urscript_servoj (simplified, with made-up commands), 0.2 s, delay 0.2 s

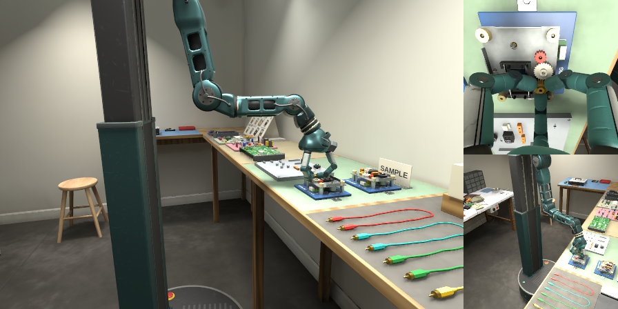R joints 7 3 87 -10 -51 -164, 460 -61 23, 0 0 -100, -95 33 0, 13, tips 0 -15 135, 13 7 135, -13 7 135. Torso joints 826. Base. Camera 154 -867 277, 5 98 -20, 100 -6 -2
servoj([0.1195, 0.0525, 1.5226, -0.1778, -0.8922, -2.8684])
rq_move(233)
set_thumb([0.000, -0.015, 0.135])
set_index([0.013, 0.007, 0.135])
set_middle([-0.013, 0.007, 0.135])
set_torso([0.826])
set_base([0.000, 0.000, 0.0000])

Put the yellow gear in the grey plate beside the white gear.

servoj([0.1196, 0.0588, 1.4906, -0.1814, -0.8679, -2.8625])
rq_move(255)
set_thumb([0.000, -0.010, 0.132])
set_index([0.007, 0.003, 0.131])
set_middle([-0.007, 0.003, 0.131])
set_base([0.000, 0.000, -0.0003])
